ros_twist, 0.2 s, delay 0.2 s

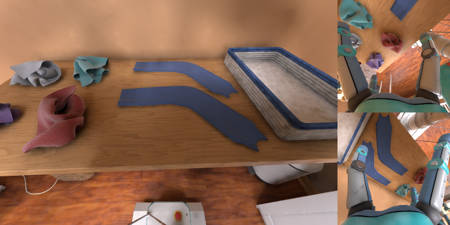R 351 -54 270, 0 0 -100, 0 100 0, 126, tips 0 -73 123, 96 0 109, 0 72 123, -96 0 109. L 357 219 262, 0 0 -100, 0 -100 0, 126, tips 0 73 123, 95 0 109, 0 -73 123, -95 0 109. Base. Head 0 48. Camera 155 0 233, 67 0 -74, 0 -100 0

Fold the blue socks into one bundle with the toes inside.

right_twist: {linear: {x: 0.023, y: -0.020, z: -0.006}, angular: {x: 0.00, y: 0.00, z: 0.07}}
right_gripper: {position: 0.106}
right_thumb: {thumb_x: 0.000, thumb_y: 0.021, thumb_z: 0.001}
right_index: {index_x: 0.000, index_y: 0.000, index_z: 0.000}
right_middle: {middle_x: 0.000, middle_y: -0.022, middle_z: 0.002}
right_ring: {ring_x: 0.000, ring_y: 0.000, ring_z: 0.000}
left_twist: {linear: {x: 0.041, y: -0.030, z: -0.008}, angular: {x: 0.00, y: 0.00, z: -0.32}}
left_gripper: {position: 0.107}
left_thumb: {thumb_x: 0.000, thumb_y: -0.021, thumb_z: 0.001}
left_index: {index_x: 0.000, index_y: 0.000, index_z: 0.000}
left_middle: {middle_x: 0.000, middle_y: 0.022, middle_z: 0.002}
left_ring: {ring_x: 0.000, ring_y: 0.000, ring_z: 0.000}
cmd_vel: {linear: {x: 0.000, y: 0.000}, angular: {z: 0.00}}
head: {pan: 0.00, tilt: 0.00}
